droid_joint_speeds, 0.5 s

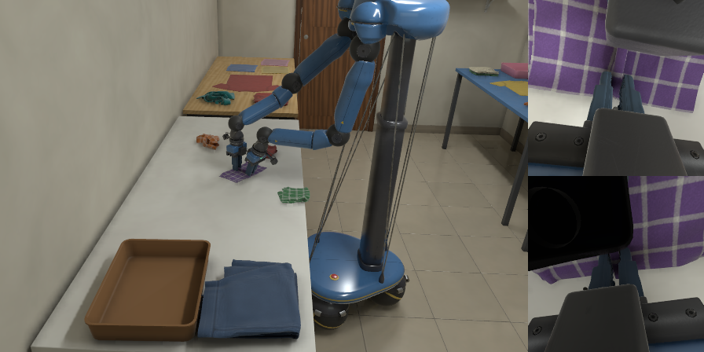R joints -25 46 21 0 -66 -118, 586 22 14, 0 0 -100, 60 80 0, 12. L joints -14 5 84 9 -68 -25, 520 73 18, 31 -23 -92, -60 -80 0, 13. Torso joints 762. Base. Camera 393 1942 950, 3 -89 -45, -100 -4 2

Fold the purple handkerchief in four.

[0.00, 0.01, -0.01, -0.01, 0.01, 0.01, 0.95, 0.00, 0.00, 0.00, 0.00, -0.01, 0.00, 0.95, 0.000, 0.000, 0.000, 0.000]
